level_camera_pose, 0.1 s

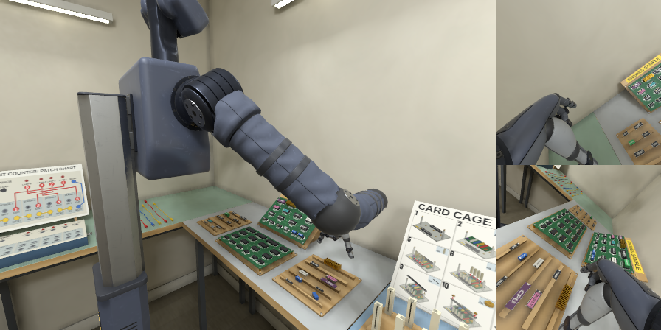R 300 421 711, 0 100 0, -62 0 78, 72, tips 15 -12 123, 16 105 124, 7 43 75, -10 40 66, -21 39 60. L -135 40 1201, 0 100 0, -79 0 -61, 72, tips 15 12 123, 16 -105 124, 6 -43 74, -10 -40 66, -21 -39 60. Base. Camera 506, 0 18 98, 100 0 0
R575605428500600500438500578072t500500500i500500500m500500500r500500500l500500500 L466510550500600500421500439072t500500500i500500500m500500500r500500500l500500500 B500500500

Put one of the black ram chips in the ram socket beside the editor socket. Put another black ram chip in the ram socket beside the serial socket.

R575605428500600500438500578068t500505501i499496501m500500501l501499500 L467511550500600500421500439068t500495501i499504501m500500501
